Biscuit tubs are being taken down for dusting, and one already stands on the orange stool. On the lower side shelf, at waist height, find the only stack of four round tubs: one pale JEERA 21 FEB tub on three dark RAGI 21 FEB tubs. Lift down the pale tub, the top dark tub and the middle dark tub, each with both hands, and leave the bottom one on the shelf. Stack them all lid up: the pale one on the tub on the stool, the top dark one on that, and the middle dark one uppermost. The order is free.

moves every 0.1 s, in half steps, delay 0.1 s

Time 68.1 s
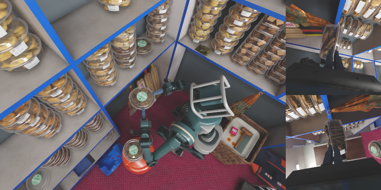C563 R517721364409500459500600499006e587785421 L501721335493500600500400500006e519793263

R446576440502482500500 L463574441500484500500
R455584446502486500500 L468584448500486498500
R462588449502488502500 L472590452500488498500
R466592449502488502500e519532477 L479592453500490500500
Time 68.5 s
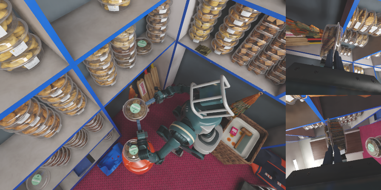C563 R505737351415500448501600499006e589791416 L492737321481500598500400500006e534806268

R470592448502488502500 L482594452500490500500
R475592443502488500500 L488592447500490500500
R479590441502488500500 L493590444500490500500
R484584434502486502500 L498584438500488500500
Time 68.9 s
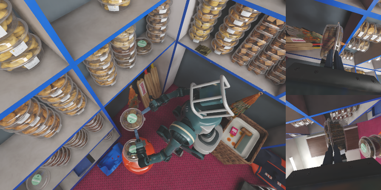C563 R498757340419500442501600499006e593798411 L488757309473500596500400500006e550813274

R487576429502484502500 L504576433500488500500
R490566425502484500500 L507566428500486500500
R494558424502484500500 L513556427500486500500
R499548425502484502500 L515546429498486500500
